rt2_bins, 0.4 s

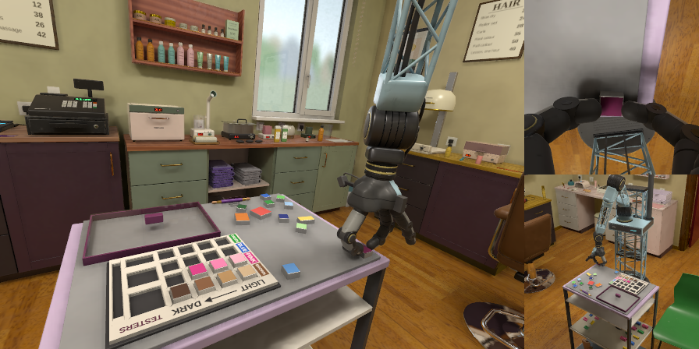R 526 -24 23, -1 -1 -100, -19 -98 2, 21, tips 0 -23 158, 30 124 157, 0 21 161, -30 124 157. Base. Camera 301 490 329, 73 -62 -28, -62 -78 8

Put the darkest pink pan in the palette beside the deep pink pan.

0 129 128 134 128 128 128 245 128 128 127 128 121 133 128 125 126 128 122 133 128 128 128
